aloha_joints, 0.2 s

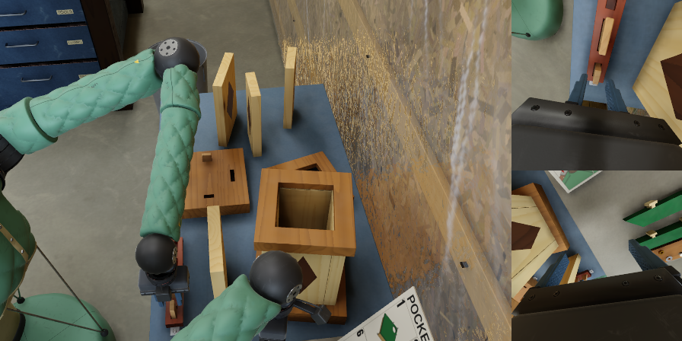R joints 103 36 -90 86 -80 98 -129, 870 -174 261, 0 0 -100, 0 -100 0, 110. L joints 112 24 -112 119 101 -69 11, 602 -40 84, 0 0 -100, 98 20 0, 34. Torso joints 462. Camera 900 -590 1175, -10 67 -73, 99 12 -2
[1.950, 0.418, -1.959, 2.078, 1.769, -1.213, 0.184, 0.31, 1.806, 0.627, -1.573, 1.497, -1.397, 1.715, -2.259, 1.00, 0.462]

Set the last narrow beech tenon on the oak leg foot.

[1.947, 0.415, -1.962, 2.077, 1.766, -1.211, 0.205, 0.31, 1.806, 0.628, -1.573, 1.497, -1.397, 1.715, -2.259, 1.00, 0.462]
